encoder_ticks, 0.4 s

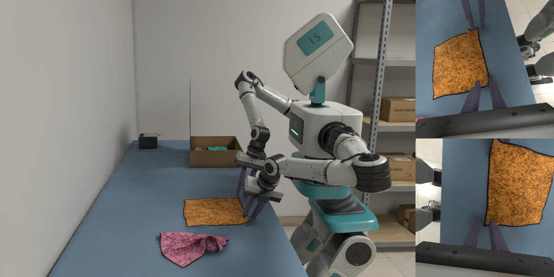R joints 123 3 -121 121 -90 55 23, 351 -3 32, 26 0 -97, 97 2 26, 24. L joints 99 85 -112 138 -94 51 -41, 348 206 36, 24 -45 -86, -97 -2 -26, 24. Torso joints 304. Base. Camera 527 1413 611, -2 -97 -24, -100 2 0
3443,2077,669,3427,1028,2676,2306,24,3176,3016,777,3622,984,2628,1583,24,304,0,0,2048

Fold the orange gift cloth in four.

3446,2084,678,3425,1051,2683,2288,24,3182,3018,783,3626,999,2642,1583,24,304,0,0,2048
